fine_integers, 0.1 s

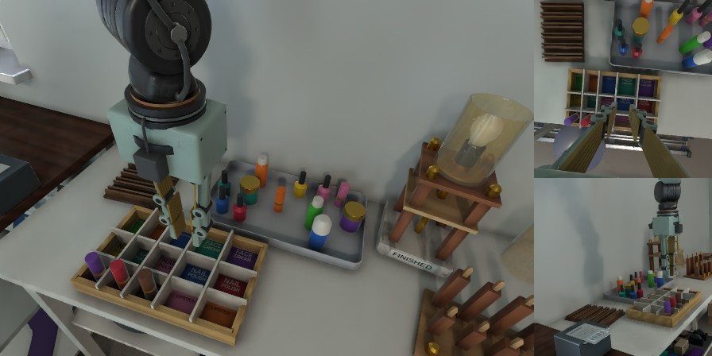R 680 37 161, 2 2 -100, 55 -84 -1, 31. Base. Camera 556 -288 589, 50 55 -67, 79 -61 9
67960,3748,16150,-29939,-8931,-424,3057,0,0,0

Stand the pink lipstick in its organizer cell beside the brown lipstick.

73422,3276,15782,-29654,-9716,-942,3456,5,4,5
